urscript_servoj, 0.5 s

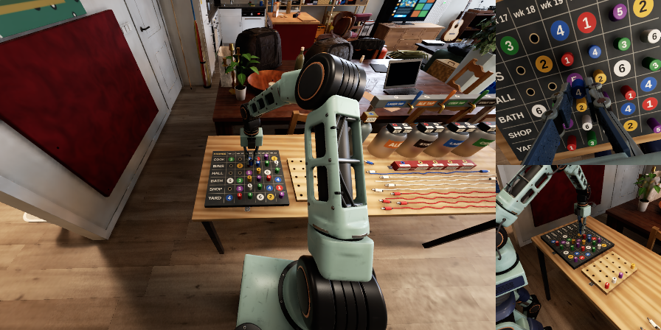R joints -4 48 25 88 -25 50 29, 550 196 909, 0 -1 -100, 15 -99 1, 21. Torso joints 403. Base. Camera -4 145 1535, 64 8 -77, 12 -99 0
servoj([-0.0734, 0.8415, 0.4306, 1.5356, -0.4298, 0.8683, 0.5126])
rq_move(217)
set_torso([0.403])
set_base([0.000, 0.000, 0.0000])

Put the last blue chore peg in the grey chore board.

servoj([-0.1971, 0.9037, 0.4024, 1.5226, -0.4422, 0.8067, 0.6221])
rq_move(233)
